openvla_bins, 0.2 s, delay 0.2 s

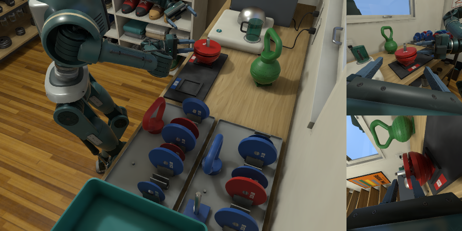R 86 -329 1362, 98 -10 16, -4 70 71, 34. L 61 -488 1484, 51 69 -52, -82 57 -6, 110. Base. Camera 1712, 0 -69 -72

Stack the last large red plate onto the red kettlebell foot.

130 149 98 113 115 142 79 128 128 128 128 128 128 255 128 128 128
